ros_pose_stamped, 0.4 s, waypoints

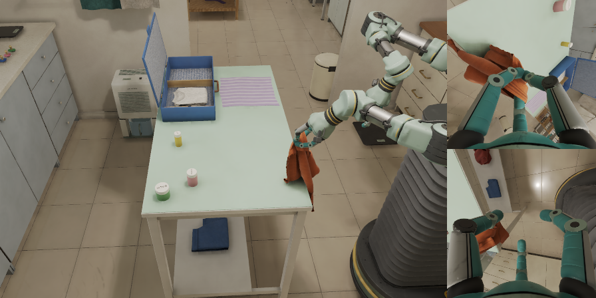R 381 -199 990, 31 -5 -95, -74 61 -27, 71, tips 0 -43 147, 38 22 147, -37 22 147. L 691 3 1048, 54 -24 -81, 84 17 51, 0, tips 0 7 147, 8 3 147, -2 -8 148. Base. Camera 985 952 1855, -2 -75 -66, -100 4 -1
right_pose: {position: {x: 0.3813, y: -0.1990, z: 0.9897}, orientation: {x: -0.432, y: 0.888, z: -0.091, w: 0.128}}
right_gripper: {position: 0.0706}
right_thumb: {thumb_x: 0.0000, thumb_y: -0.0431, thumb_z: 0.1468}
right_index: {index_x: 0.0377, index_y: 0.0216, index_z: 0.1468}
right_middle: {middle_x: -0.0374, middle_y: 0.0220, middle_z: 0.1468}
left_pose: {position: {x: 0.6905, y: 0.0026, z: 1.0476}, orientation: {x: 0.638, y: 0.705, z: 0.096, w: 0.294}}
left_gripper: {position: 0.0000}
left_thumb: {thumb_x: 0.0000, thumb_y: 0.0067, thumb_z: 0.1470}
left_index: {index_x: 0.0084, index_y: 0.0029, index_z: 0.1466}
left_middle: {middle_x: -0.0018, middle_y: -0.0075, middle_z: 0.1478}
base: {forward: 0.0000, left: 0.0000, turn_left: 0.000}

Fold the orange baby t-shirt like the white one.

right_pose: {position: {x: 0.3814, y: -0.1990, z: 0.9897}, orientation: {x: -0.432, y: 0.888, z: -0.091, w: 0.128}}
right_gripper: {position: 0.0708}
right_thumb: {thumb_x: 0.0000, thumb_y: -0.0434, thumb_z: 0.1469}
right_index: {index_x: 0.0376, index_y: 0.0215, index_z: 0.1469}
right_middle: {middle_x: -0.0372, middle_y: 0.0220, middle_z: 0.1469}
left_pose: {position: {x: 0.7047, y: -0.0005, z: 1.0499}, orientation: {x: 0.640, y: 0.706, z: 0.091, w: 0.288}}
left_gripper: {position: 0.0509}
left_thumb: {thumb_x: 0.0000, thumb_y: -0.0252, thumb_z: 0.1227}
left_index: {index_x: -0.0308, index_y: 0.0182, index_z: 0.1101}
left_middle: {middle_x: 0.0344, middle_y: 0.0198, middle_z: 0.1068}
base: {forward: 0.0000, left: 0.0002, turn_left: -0.001}
